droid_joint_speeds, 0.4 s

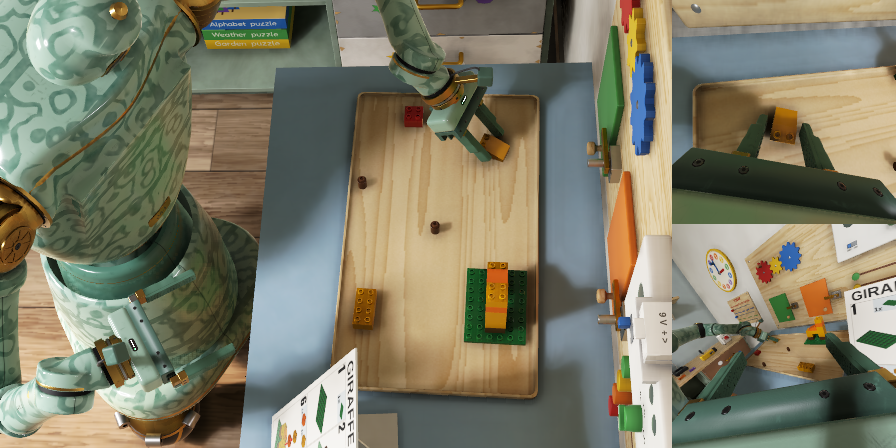R joints 18 30 20 142 -106 77 -38, 442 -178 979, 48 88 -7, 86 -48 -17, 110. L joints 82 75 -88 114 -157 58 48, 580 391 740, 62 6 -78, 9 -100 0, 45. Torso joints 166. Base. Camera 1046 -554 2356, -33 37 -87, 84 53 -10

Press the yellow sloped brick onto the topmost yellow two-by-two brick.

[0.00, 0.00, 0.00, 0.00, 0.00, 0.00, 0.00, 0.00, 0.00, 0.00, 0.00, 0.00, 0.01, 0.00, -0.01, 1.00, 0.000, 0.000, 0.000, 0.000]
